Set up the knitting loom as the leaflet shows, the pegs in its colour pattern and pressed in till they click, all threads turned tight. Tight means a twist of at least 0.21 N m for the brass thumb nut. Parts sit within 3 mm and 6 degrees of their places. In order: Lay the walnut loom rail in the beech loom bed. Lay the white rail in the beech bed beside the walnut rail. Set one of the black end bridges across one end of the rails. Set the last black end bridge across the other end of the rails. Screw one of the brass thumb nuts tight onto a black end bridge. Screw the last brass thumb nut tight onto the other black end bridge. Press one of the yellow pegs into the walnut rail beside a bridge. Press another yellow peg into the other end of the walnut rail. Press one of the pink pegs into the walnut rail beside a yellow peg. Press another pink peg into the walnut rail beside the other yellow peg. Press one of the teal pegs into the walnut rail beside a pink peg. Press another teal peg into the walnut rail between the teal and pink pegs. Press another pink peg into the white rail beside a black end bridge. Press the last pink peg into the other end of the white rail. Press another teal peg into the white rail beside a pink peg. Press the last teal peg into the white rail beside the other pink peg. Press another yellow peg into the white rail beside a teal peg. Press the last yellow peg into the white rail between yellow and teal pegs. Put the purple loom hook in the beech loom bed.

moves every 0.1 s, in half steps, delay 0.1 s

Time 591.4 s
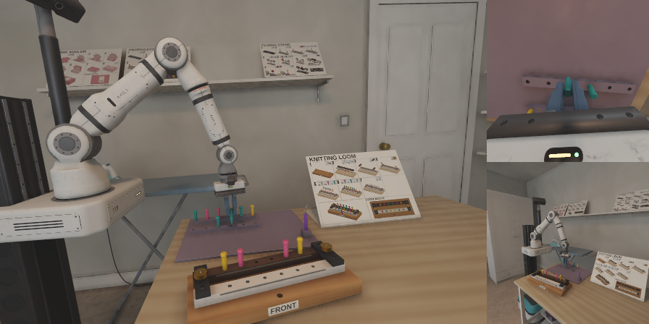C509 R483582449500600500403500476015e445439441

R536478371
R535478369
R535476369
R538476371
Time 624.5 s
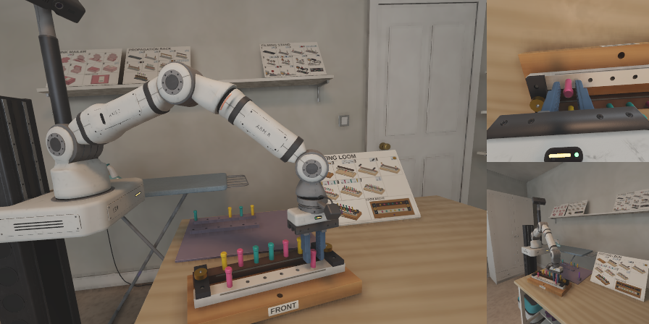C509 R537584374500600500403500476026e463471394

R496450507
R490454519
R480470544
R468488578
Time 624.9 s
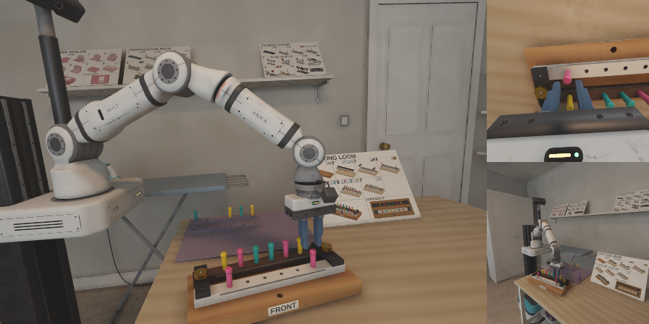C509 R536575376501600500403500476026e461465396

R456498604
R450502620
R449504624
R447506625
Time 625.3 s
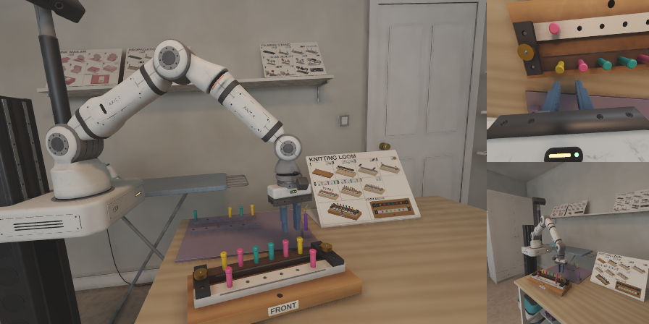C509 R527574398500600500403500476026e458454406

R447506625
R447506625
R447504627
R445504627
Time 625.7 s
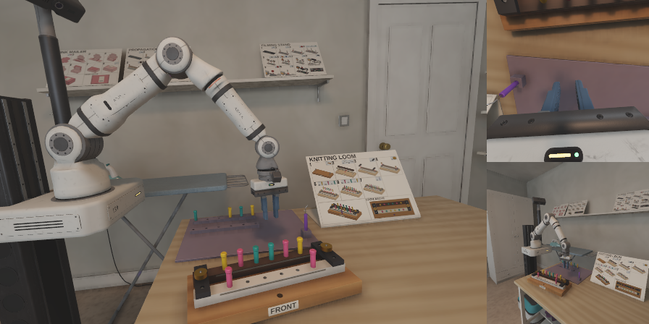C509 R516576425500600499403500476026e454447421

R447504625
R447506625
R447506625
R445504625
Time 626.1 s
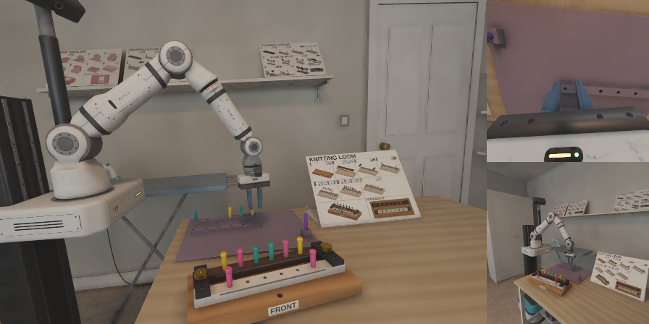C509 R504577451500600499403500476026e450444437

R448506622
R451510617
R460518595
R474530560
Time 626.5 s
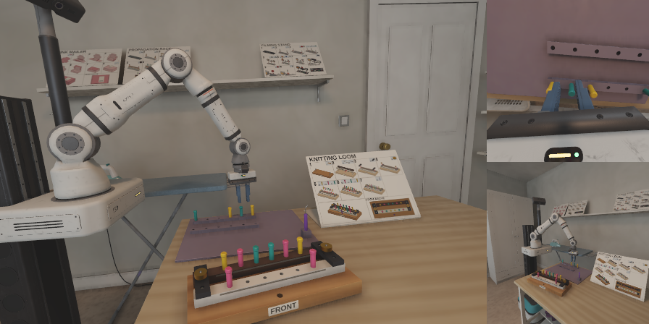C509 R494578476500600499403500476026e445444452

R488528528
R496516509
hold
hold
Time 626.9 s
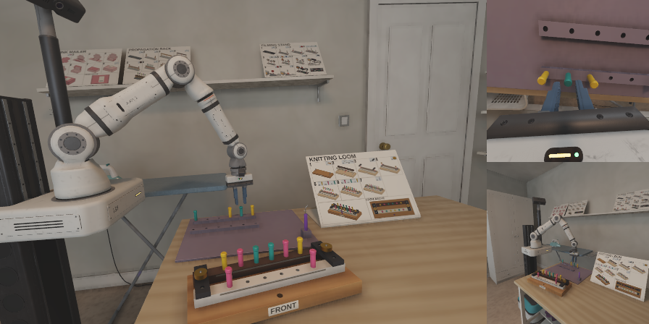C509 R492583482500600499403500476026e445447458

hold
hold
R500518500
R500536502
R500544502
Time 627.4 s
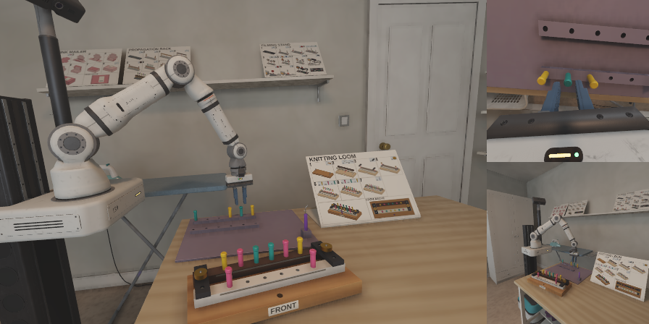C509 R491584482500600499403500476026e445448458

R502536501
R500522498
hold
hold
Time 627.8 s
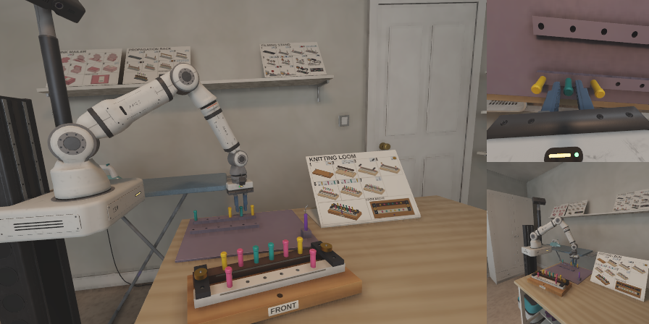C509 R492592482500600499403500476026e448453460

R498500500502500500475
hold
hold
hold
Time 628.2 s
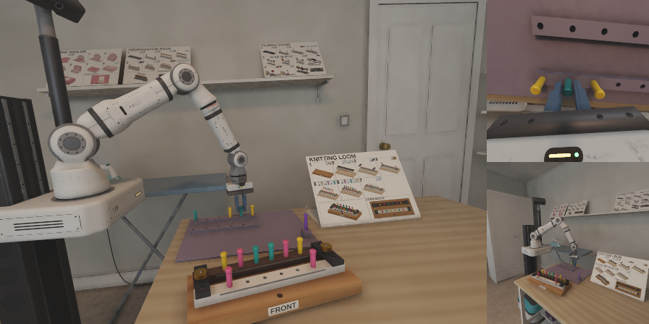C509 R492592482500600500403500476016e448453460

hold
hold
R500476498
R500454494
R502448467
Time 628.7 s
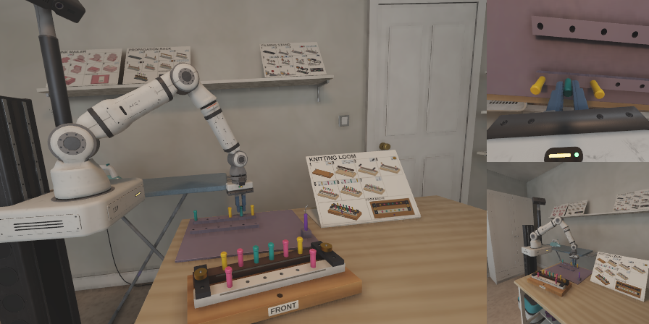C509 R492590482500600500403500476015e448452459

R502458434
R504468400
R505474379
R504476369498500500500
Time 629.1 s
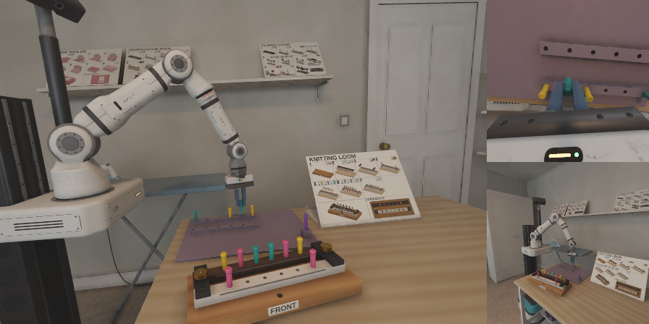C509 R492581469500600501403500476015e446443450

R506478367
R504478367
R504476367
R504476367
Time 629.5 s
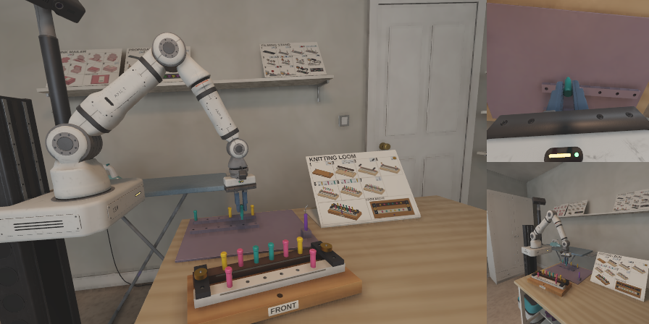C509 R493576442500600500403500476015e446437433

R506476367
R506478367
R506478367
R504478367
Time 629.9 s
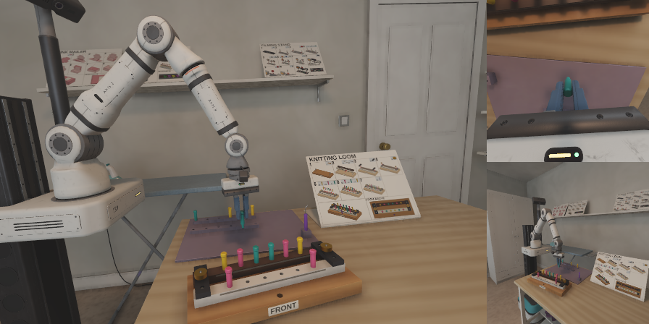C509 R494572414500600501403500476015e444434416

R504478367
R506478367
R506486367
R504506377
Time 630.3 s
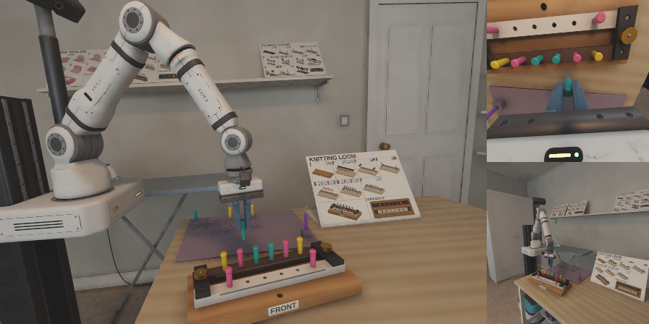C509 R495567386500600501403501476015e441433401

R503526396498500500500
R504542433
R502544468
R502530491
